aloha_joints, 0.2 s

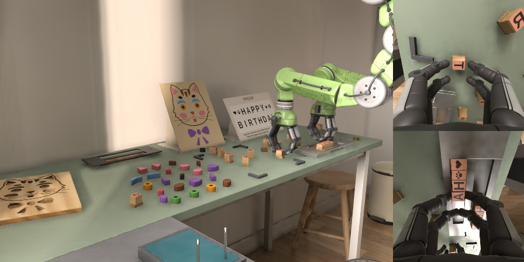R joints -30 -16 16 106 137 132 -11, 332 -32 800, -2 8 -100, -99 10 3, 17, tips 18 -17 146, 18 17 146, -18 5 142, -18 -5 141. L joints -3 -29 42 85 137 123 -38, 383 181 790, 0 0 -100, 100 2 0, 33, tips 18 24 147, 18 -25 147, -18 -25 147, -18 25 147. Torso joints 745. Base. Camera -296 1433 1170, 65 -73 -22, -75 -66 0
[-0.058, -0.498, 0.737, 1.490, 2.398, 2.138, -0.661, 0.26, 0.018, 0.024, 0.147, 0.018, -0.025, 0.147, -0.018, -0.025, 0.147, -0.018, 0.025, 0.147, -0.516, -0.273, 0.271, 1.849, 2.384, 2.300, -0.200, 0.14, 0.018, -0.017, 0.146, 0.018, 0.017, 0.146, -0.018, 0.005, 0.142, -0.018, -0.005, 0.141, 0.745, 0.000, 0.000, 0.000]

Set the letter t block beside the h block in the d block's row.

[-0.058, -0.497, 0.738, 1.489, 2.398, 2.139, -0.661, 0.12, 0.018, 0.013, 0.147, 0.018, -0.013, 0.147, -0.018, -0.014, 0.147, -0.018, 0.013, 0.147, -0.507, -0.263, 0.275, 1.834, 2.380, 2.318, -0.219, 0.03, 0.019, -0.017, 0.146, 0.018, 0.016, 0.146, -0.018, 0.004, 0.142, -0.018, -0.004, 0.141, 0.745, 0.000, 0.000, 0.000]
